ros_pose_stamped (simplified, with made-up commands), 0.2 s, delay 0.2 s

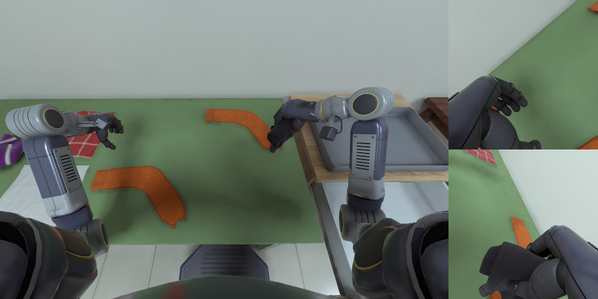R 473 -186 978, 11 14 -98, 63 75 18, 13, tips 14 27 126, 22 55 127, 4 55 127, -13 52 122, -27 49 110. L 473 374 934, 0 0 -100, -100 0 0, 53, tips 15 -13 125, 21 -81 126, 4 -81 125, -13 -81 122, -27 -83 109. Base. Head 0 56. Camera 106 -2 1411, 56 0 -83, 0 -100 0
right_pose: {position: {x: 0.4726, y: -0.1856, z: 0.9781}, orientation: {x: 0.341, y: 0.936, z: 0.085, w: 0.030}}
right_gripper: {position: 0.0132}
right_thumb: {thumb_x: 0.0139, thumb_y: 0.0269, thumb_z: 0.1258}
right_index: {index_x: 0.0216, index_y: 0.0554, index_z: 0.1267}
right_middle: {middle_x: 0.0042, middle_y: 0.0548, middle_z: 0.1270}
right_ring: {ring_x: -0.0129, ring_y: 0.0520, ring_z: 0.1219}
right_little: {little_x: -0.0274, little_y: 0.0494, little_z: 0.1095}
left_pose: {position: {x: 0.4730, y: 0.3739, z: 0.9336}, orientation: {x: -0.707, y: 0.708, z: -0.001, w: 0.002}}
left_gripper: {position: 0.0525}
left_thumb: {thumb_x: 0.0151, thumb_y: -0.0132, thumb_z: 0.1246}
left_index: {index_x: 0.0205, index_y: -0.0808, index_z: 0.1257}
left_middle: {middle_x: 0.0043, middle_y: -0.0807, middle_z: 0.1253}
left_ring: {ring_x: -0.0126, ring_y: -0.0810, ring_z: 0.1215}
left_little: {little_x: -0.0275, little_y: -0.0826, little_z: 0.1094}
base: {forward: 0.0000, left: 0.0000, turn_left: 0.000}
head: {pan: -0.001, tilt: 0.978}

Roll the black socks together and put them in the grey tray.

right_pose: {position: {x: 0.4740, y: -0.1856, z: 0.9776}, orientation: {x: 0.342, y: 0.936, z: 0.084, w: 0.031}}
right_gripper: {position: 0.0000}
right_thumb: {thumb_x: 0.0154, thumb_y: 0.0356, thumb_z: 0.1246}
right_index: {index_x: 0.0211, index_y: 0.0508, index_z: 0.1254}
right_middle: {middle_x: 0.0037, middle_y: 0.0513, middle_z: 0.1249}
right_ring: {ring_x: -0.0127, ring_y: 0.0510, ring_z: 0.1215}
right_little: {little_x: -0.0271, little_y: 0.0501, little_z: 0.1095}
left_pose: {position: {x: 0.4744, y: 0.3740, z: 0.9326}, orientation: {x: -0.707, y: 0.708, z: -0.001, w: 0.001}}
left_gripper: {position: 0.0528}
left_thumb: {thumb_x: 0.0151, thumb_y: -0.0129, thumb_z: 0.1247}
left_index: {index_x: 0.0210, index_y: -0.0805, index_z: 0.1254}
left_middle: {middle_x: 0.0044, middle_y: -0.0809, middle_z: 0.1254}
left_ring: {ring_x: -0.0126, ring_y: -0.0812, ring_z: 0.1216}
left_little: {little_x: -0.0274, little_y: -0.0828, little_z: 0.1094}
base: {forward: -0.0012, left: 0.0011, turn_left: 0.000}
